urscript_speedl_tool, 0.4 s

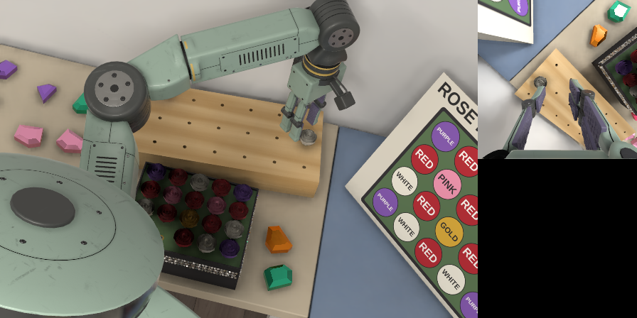R 265 1104 930, -1 100 -1, -79 -2 -61, 42. Base. Camera 1261, 11 79 60, 99 -13 0

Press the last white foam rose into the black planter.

speedl(in_tool([-0.012, -0.082, 0.100, 0.01, 0.01, -0.04]), a=5)
rq_move(166)
set_base([0.000, 0.000, 0.000])
